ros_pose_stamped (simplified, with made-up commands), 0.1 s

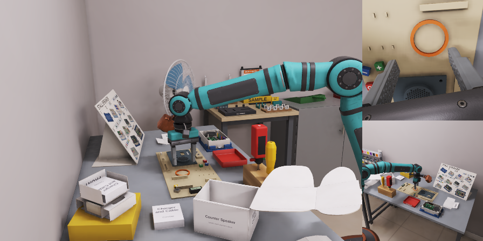R 709 -373 54, 0 0 -100, 100 10 0, 67. Camera 998 721 515, -24 -94 -26, -96 26 -4
pose: {position: {x: 0.7095, y: -0.3728, z: 0.0542}, orientation: {x: 0.672, y: 0.740, z: -0.003, w: 0.000}}
gripper: {position: 0.0667}

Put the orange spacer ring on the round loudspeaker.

pose: {position: {x: 0.7224, y: -0.3580, z: 0.0500}, orientation: {x: 0.671, y: 0.742, z: 0.000, w: -0.001}}
